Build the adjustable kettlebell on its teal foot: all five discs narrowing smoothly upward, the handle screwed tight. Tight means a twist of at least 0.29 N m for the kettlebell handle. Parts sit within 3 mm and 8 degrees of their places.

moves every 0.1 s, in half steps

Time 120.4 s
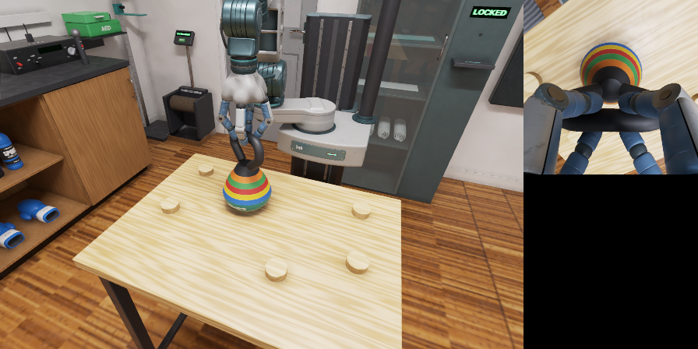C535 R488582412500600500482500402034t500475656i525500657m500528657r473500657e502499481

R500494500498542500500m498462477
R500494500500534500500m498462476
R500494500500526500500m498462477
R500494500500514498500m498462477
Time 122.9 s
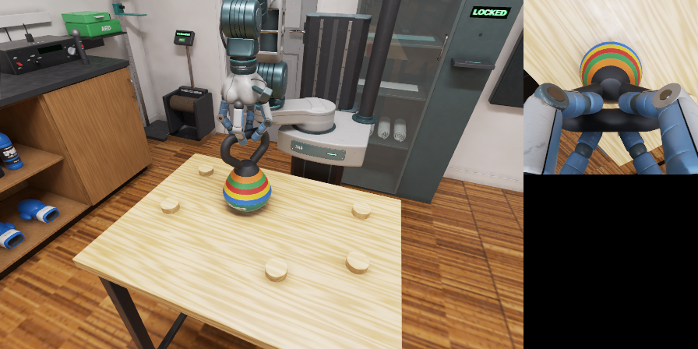C535 R487582412500600500402500520032t500475656i525500657m500527657r473500657e503500480

Rm497463477
Rt499523488m497463477
R500500500500500500500t499523488m497463477
Rt499523488m497463477
Rt499523488m497463477
Rt499523488m497463477
Rt499522488i468500479m497464478r537500477
Rt500511495i483500492m498482491r519500491
Rt500499500i501500500m500501500r499500500
Rt500498500i502500500m500502500r498500500
Rt500496500i504500500m500504500r496500500
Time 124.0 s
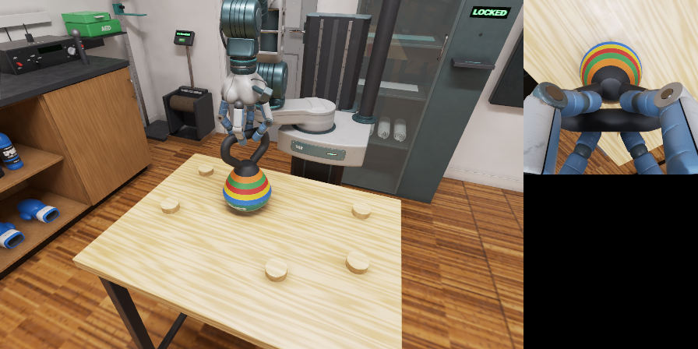C535 R487582412500600500402500520037t500473657i527500657m500530657r470500658e503500480

Rt500496500i504500500m500504500r496500500
hold
Rt500498500i502500500
Ri502500500m500500499
R500480502500504500500t500486500i514500500m500512500r488500500
